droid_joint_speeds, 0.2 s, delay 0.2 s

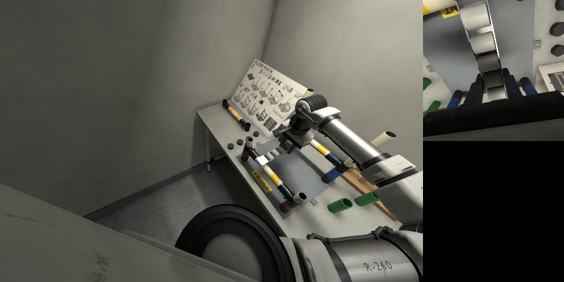R joints 76 94 -87 111 -91 90 -101, 692 -180 129, 7 -7 -99, 70 71 0, 35. Torso joints 684. Base. Camera 244 22 620, 61 19 -77, 29 -96 0

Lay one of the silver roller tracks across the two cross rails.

[0.00, -0.03, -0.04, 0.00, -0.04, -0.03, 0.00, 0.78, 0.000, 0.000, 0.000, 0.00]
